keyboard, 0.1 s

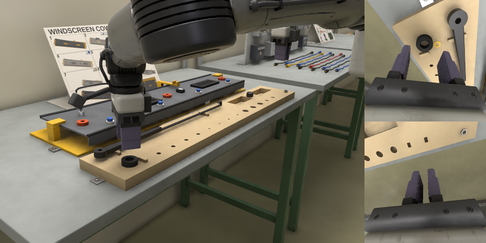R 351 190 1198, 0 100 0, 69 0 73, 13. L -109 282 668, 0 100 0, -31 0 95, 51. Base. Camera 344, 1 34 94, 100 -2 0

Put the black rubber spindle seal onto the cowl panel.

L> f10 w1
